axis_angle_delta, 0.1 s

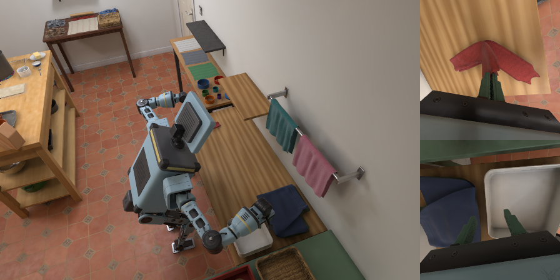R 477 -514 891, 15 0 -99, -97 -18 -14, 60. L 372 519 864, 30 -20 -93, -78 51 -36, 3. Base. Camera 17 -1094 2349, 19 65 -73, 94 -33 -4

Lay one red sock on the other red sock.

right position: 0.0 0.0 0.0
left position: -0.9 0.4 -0.7; rotation: 0.59 0.81 0.00 0.7; gripper: 0.1
base: 0.0 0.0 0.0
